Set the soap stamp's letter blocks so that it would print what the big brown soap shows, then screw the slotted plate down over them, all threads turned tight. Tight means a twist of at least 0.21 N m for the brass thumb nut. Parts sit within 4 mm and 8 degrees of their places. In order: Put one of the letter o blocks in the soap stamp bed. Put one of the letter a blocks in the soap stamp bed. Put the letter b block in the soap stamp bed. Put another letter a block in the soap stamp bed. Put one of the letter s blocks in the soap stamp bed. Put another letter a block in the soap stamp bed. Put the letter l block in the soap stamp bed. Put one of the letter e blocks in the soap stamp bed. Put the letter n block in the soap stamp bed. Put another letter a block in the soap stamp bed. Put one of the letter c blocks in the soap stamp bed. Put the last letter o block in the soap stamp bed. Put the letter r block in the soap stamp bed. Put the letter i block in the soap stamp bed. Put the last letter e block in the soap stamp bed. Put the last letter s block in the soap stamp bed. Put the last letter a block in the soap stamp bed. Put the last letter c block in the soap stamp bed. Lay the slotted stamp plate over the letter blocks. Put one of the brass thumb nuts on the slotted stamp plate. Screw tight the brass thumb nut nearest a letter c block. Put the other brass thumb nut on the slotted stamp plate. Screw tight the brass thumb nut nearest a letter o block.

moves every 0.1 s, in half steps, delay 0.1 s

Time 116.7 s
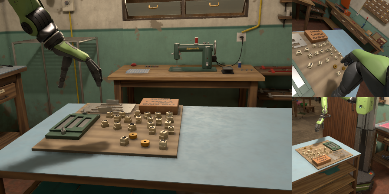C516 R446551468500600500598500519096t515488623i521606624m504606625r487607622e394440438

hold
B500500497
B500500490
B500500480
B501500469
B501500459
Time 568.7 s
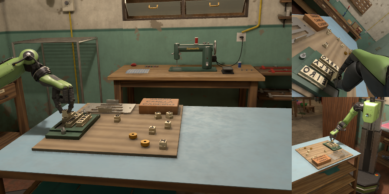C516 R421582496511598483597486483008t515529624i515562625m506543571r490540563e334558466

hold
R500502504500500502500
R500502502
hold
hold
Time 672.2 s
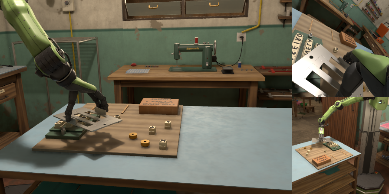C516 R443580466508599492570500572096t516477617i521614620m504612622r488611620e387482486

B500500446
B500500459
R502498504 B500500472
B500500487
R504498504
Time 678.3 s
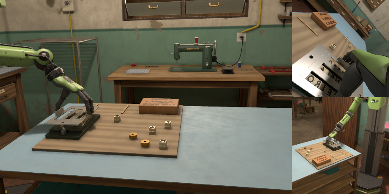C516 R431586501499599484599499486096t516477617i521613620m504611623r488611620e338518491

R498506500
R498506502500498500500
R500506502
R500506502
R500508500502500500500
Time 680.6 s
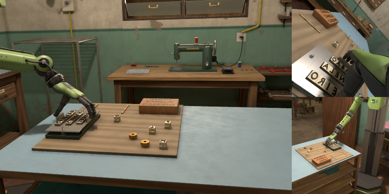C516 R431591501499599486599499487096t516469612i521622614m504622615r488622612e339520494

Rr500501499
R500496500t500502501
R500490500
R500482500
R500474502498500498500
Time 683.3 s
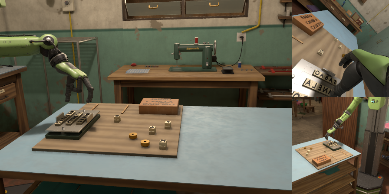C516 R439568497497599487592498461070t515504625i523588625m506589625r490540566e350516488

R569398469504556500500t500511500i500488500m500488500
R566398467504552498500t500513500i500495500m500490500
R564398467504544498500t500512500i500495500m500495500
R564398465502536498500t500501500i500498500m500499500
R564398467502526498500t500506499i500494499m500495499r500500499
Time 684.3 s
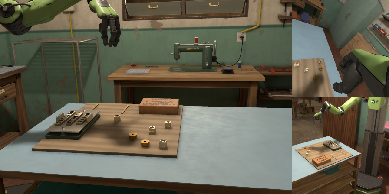C516 R472517482494600497555500416035t515522624i523572626m506572625r490540566e394496495

R520466491500498498500t500498500m500501500
R508486496500498498500
R502498498
hold
hold
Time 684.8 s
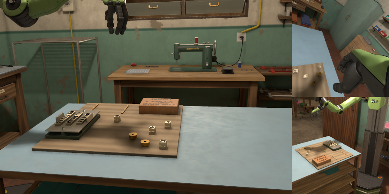C516 R476511480495600497556500417038t515520624i523573625m506573625r490540566e397493495

B500500502
B500500509
B499500518
B499500528
R500500504 B499500536
B498500545
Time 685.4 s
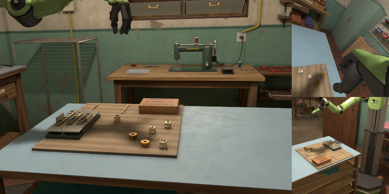C516 R481511490496600497561500421038t515520624i523573625m506573625r490540566e402493502

R500500504 B498500552
B498500559
B497500565
R500500502 B497500570
B497500574
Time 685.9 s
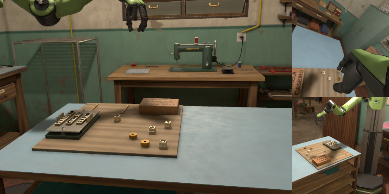C516 R493511528496600496576500435038t515520624i523573625m506573625r490540566e413493524

R500498502 B497500578
B497500581
B497500583
R498500502 B497500584
B496500583
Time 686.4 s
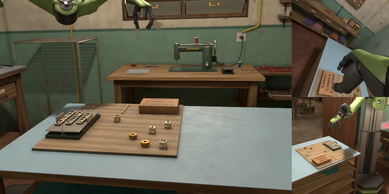C516 R496511583498600495592500461038t515520624i523573625m506573625r490540566e421493556

B496500583
B497500580
B497500577
B497500572
B497500568
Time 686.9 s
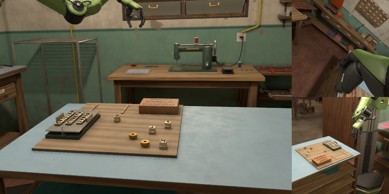C516 R483511636499600495599500489038t515520624i523573625m506573625r490540566e419493588

B498500561
B498500555
R500500500 B498500547
R502500500 B498500539
B499500531
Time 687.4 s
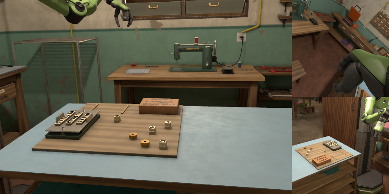C516 R464511670500600495600500510038t515520624i523573625m506573625r490540566e413493608

R500498498 B499500522
B499500513
R502500498 B498500505
B492500500
B480500499
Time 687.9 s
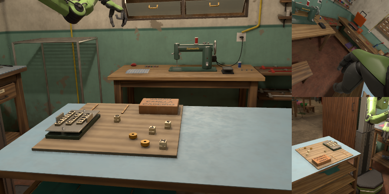C516 R458511678501600495599500516038t515520624i523573625m506573625r490540566e411493611

B467500500
B455500500
B446500500
B440500501
B436500501
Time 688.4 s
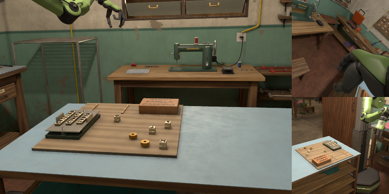C516 R455511656501600495599500515038t515520624i523573625m506573625r490540566e407493587

B435500501
B438500500
B443500500
B450500500
B459500500
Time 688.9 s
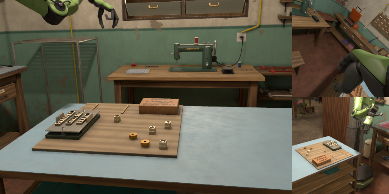C516 R449511623501600495599500515038t515520624i523573625m506573625r490540566e401493556

B471500500
B484500500
B495500498
B501500491
B503500480
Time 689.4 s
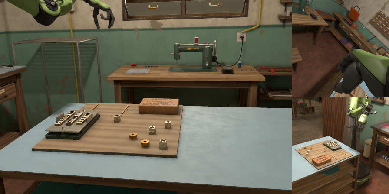C516 R447511613501600495599500515038t515520624i523573625m506573625r490540566e400493547

R502500498 B504500468
B505500457
R502498494 B506499448
R502500498500500500500 B507499440
B508499434
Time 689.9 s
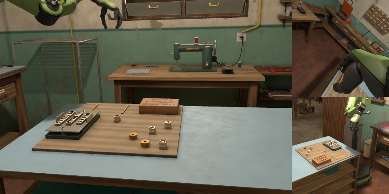C516 R463511592500600495600500501038t515520624i523573625m506573625r490540566e407493532

B509499428
B509499424
B510499421
B510499420
B510499419
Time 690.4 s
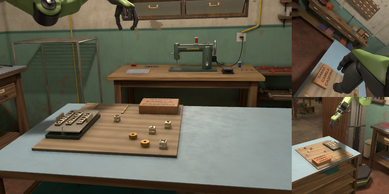C516 R483511547499600495596500473038t515520624i523573625m506573625r490540566e412493504

B509499421
B509499425
B509499429
B508499435
B507499443
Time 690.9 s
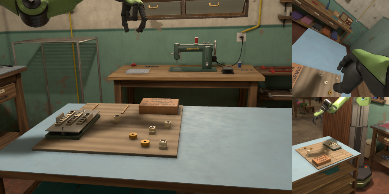C516 R489511498497600495585500447038t515520624i523573625m506573625r490540566e410493477

B505499452
R498498502 B504499461
B503499471
B503499482
R500500502
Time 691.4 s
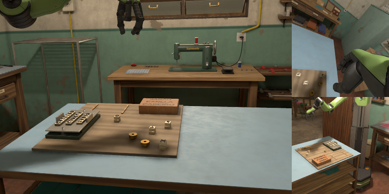C516 R487511471496600496576500435038t515520624i523573625m506573625r490540566e406493464

R500500504
hold
hold
hold
hold
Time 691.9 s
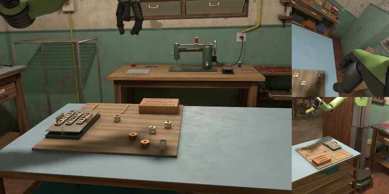C516 R487511471496600496576500435038t515520624i523573625m506573625r490540566e406493464

hold
hold
hold
hold
R500506500e500508500
R500520500e500520500
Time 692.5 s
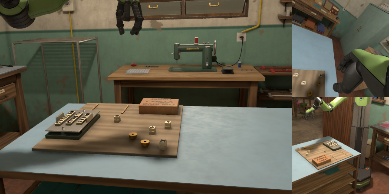C516 R487511471496600496576500435038t515520624i523573625m506573625r490540566e406494464

R500534500e500534500
R500546502e498544500
R500556502e496550500
R500550500e498546500
R500544500e500544500
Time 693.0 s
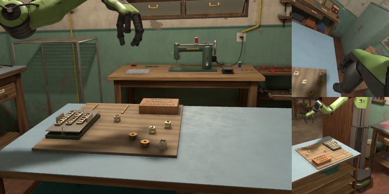C516 R487523471496600496576500435038t515520624i523573625m506573625r490540566e406505464

R500542500e500544500
R498546500e500546500
R498546500e500544500
R500540500e500542500
R500538502e502540500
